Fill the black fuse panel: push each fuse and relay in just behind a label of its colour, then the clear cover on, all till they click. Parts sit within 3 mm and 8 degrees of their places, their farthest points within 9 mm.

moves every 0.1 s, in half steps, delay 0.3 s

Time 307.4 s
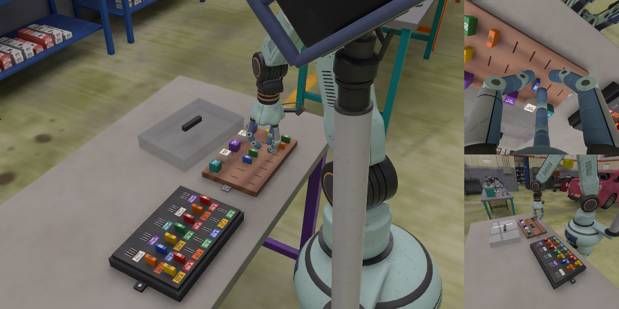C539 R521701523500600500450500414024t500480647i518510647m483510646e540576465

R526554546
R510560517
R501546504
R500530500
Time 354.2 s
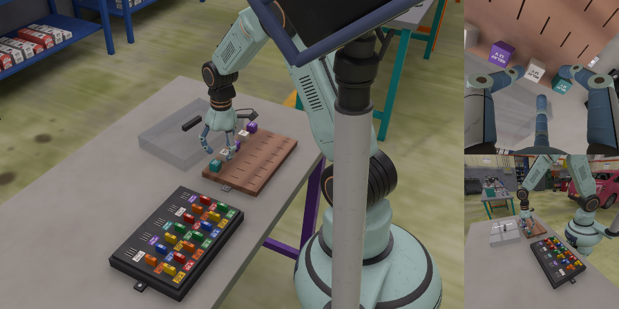C539 R487713523500600499450500414056t500464647i531518646m469518647e522587475

hold
hold
hold
Rt500505500i496498500m504498500
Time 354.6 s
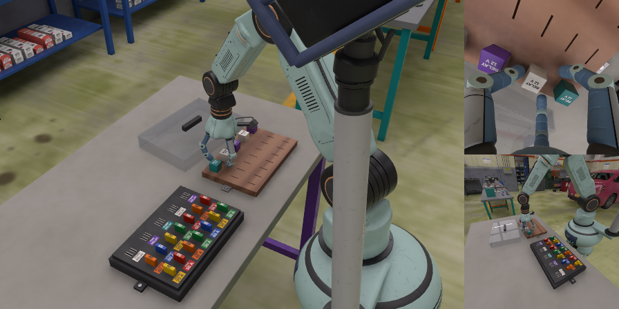C539 R487716523500600500450500414056t500464647i531518646m469518647e521589476

hold
Rt500505500i496498500m504498500
Rt500502500i496498500m504498500
Rt500499500i496498500m504497500
Rt500499500i496497500m504497500
Ri496497500m504497500
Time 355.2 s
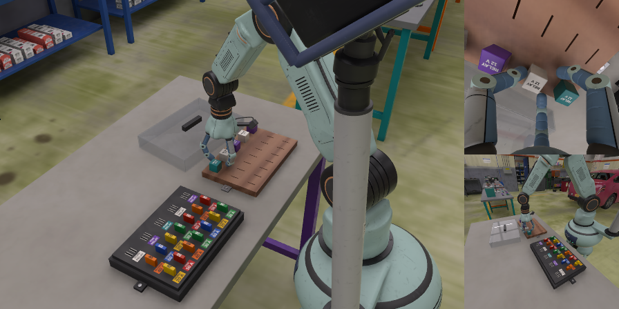C539 R487716523500600500450500414047t500469647i527516646m473516646e521589476

Ri496498500m504498500
Ri496498500m504498500
Ri496498500m504498500
Ri496498500m504498500
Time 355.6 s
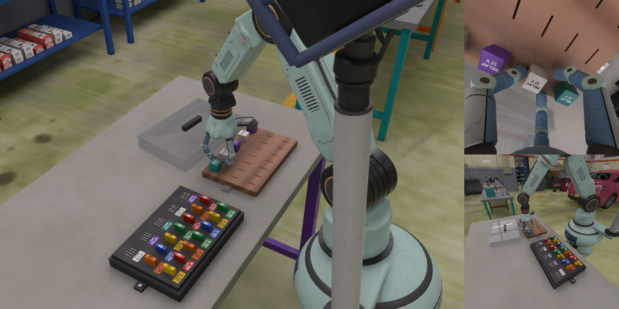C539 R487716523500600500450500414040t500467647i522513646m478513647e521589476

Ri496498500m504498500
Ri496497500m504498500
Ri496497500m504498500
Ri496497500m504497500
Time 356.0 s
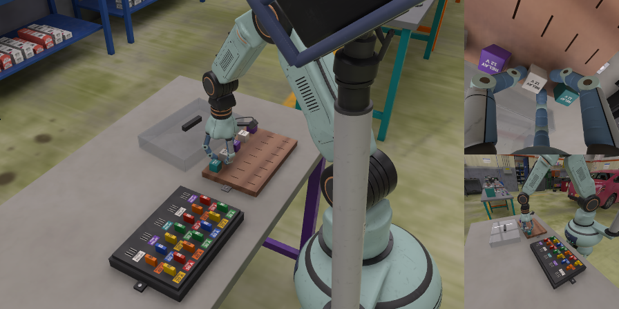C539 R487716523500600500450500414033t500467647i518511646m482510647e521589476

Ri496498500m504497500
Ri496497500m505497500
Ri495497500m500500499
Rt500502499i499499499m502499499
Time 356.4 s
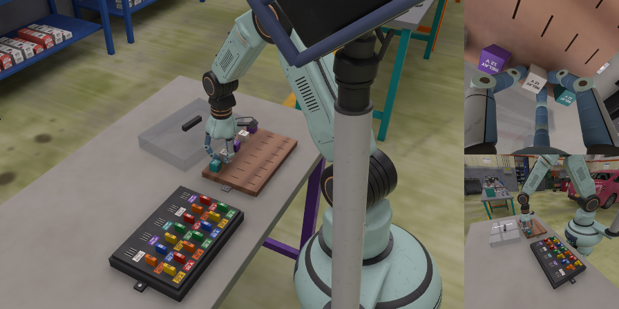C539 R487716523500600500450500414027t500467647i514508647m486508647e521589476

Rt500518494i481489487m520488487
Rt500533484i467480469m535479469
Rt500542474i462476454m539476454
Ri464477456
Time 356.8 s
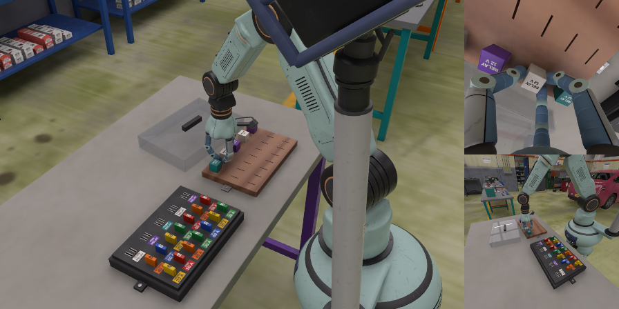C539 R487716523500600500450500414023t500467647i510507647m489507646e521589476

Rt500540476m536476456
hold
hold
R500488500
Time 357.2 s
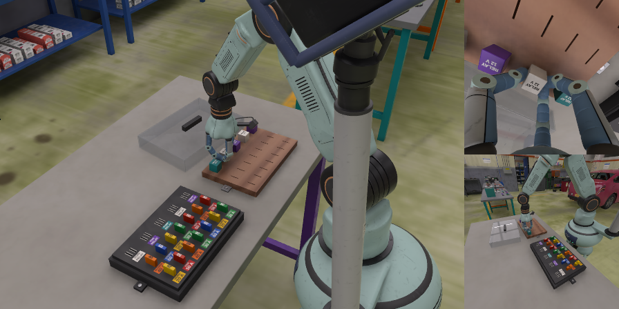C539 R487716523500600500450500414014t500471645i505506644m495506644e521589476

R499470498
R494446492
R488430479
R474436454
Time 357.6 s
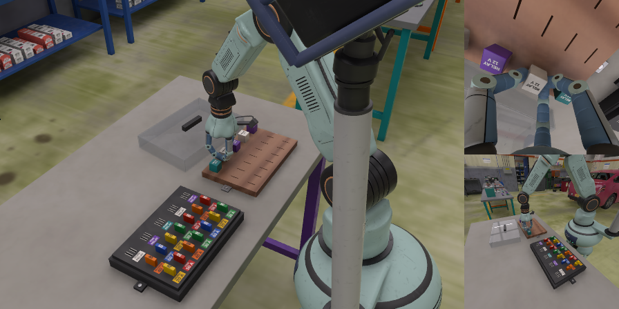C539 R487713523500600500449500414014t500471645i505506644m495506644e522587475

R460452431
R452472416
R448488412
R448498412
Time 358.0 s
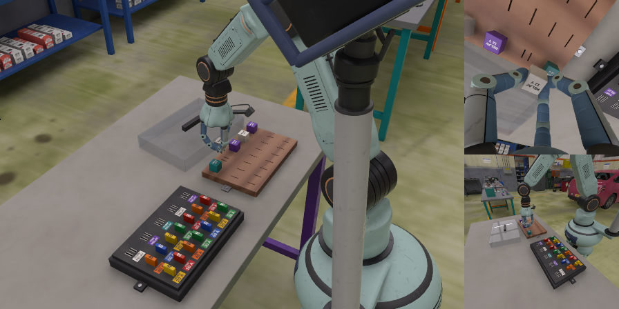C539 R481700514500600500449500414014t500471645i505506644m495506644e526581464

R447500410
R447500410
R447500410
R447500410
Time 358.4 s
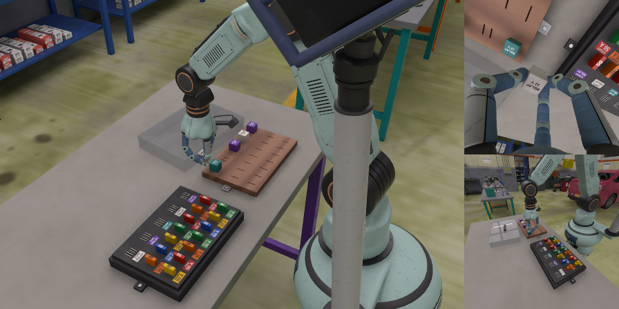C539 R470698494500600500450501414014t500471645i505506644m495506644e524579456

R447500410
R447500410
R447500410500500500500
R447502410t500522487i463484460m537484460
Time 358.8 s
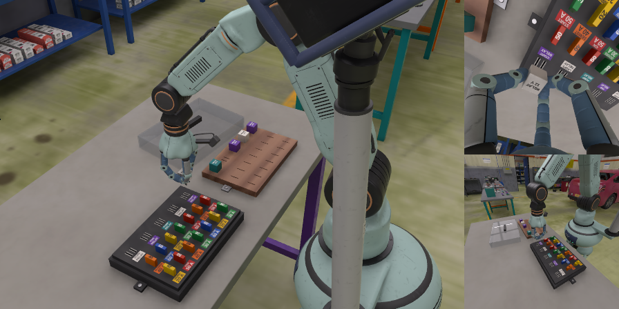C539 R458698474500600500450500414014t500471645i505506644m496506644e520579450

R447500410
R458500429t500489508i501507505m499506505
R480500465t500491507i500506505
Rt500494506i499505504m501504504
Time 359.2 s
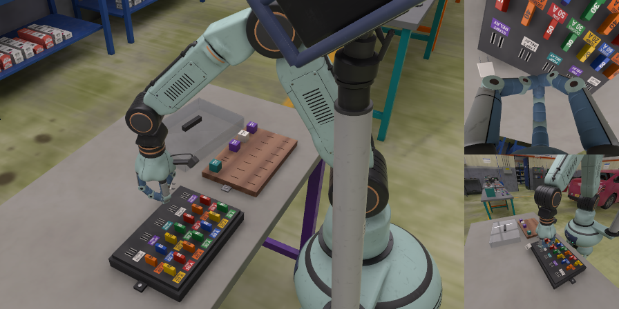C539 R446698454501600501449501414000t500488639i505497642m496497642e513582444

R501500502t500500502i496501501
R500500500500500500500t500504501
Rt500505500
Rt500505500
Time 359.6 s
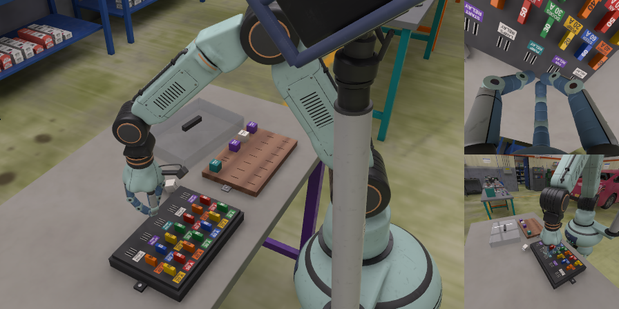C539 R444698449500600500449500414006t500481647i507502648m493502648e512582443

Rt500501500i501502499m499502499
Rt500478500i502503498m498503498
Rt500478500
Rt500477499
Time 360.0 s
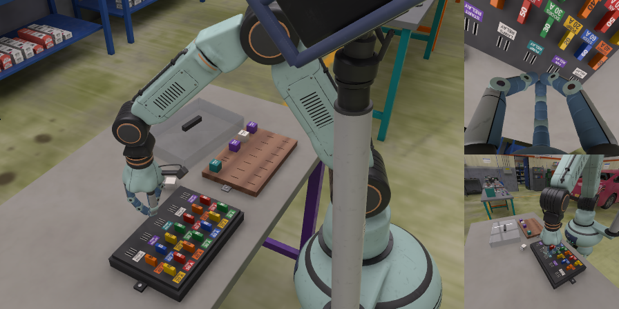C539 R444698449501600500449501414003t500486647i507502648m493503648e512582443

Ri501501500
Rt500493500
hold
hold
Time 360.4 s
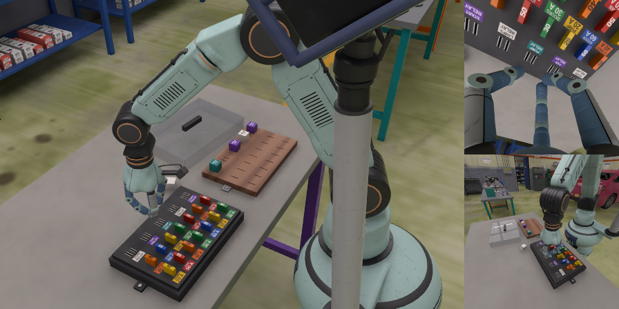C539 R444698449501600500449501414024t500459646i508505646m491505646e512582443

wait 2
R501498512
R503496528
R504498554
R507500571500502500500
R506502555500514500500
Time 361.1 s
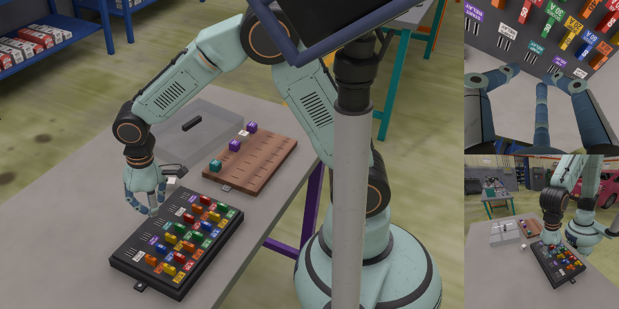C539 R444698451501600500450501414026t500457647i509505646m491505646e512582444

R502500530500528500500
R502500516503534500500
R502500516503534500500
R502500516500532500500
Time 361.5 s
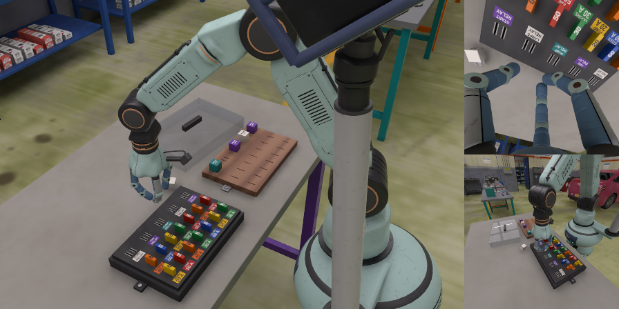C539 R445698463501600500443500418026t500457647i509505646m491505646e512583448

R502502516500532500500
R502502516500534500500
R502500516500534500500
R502500516502534499500
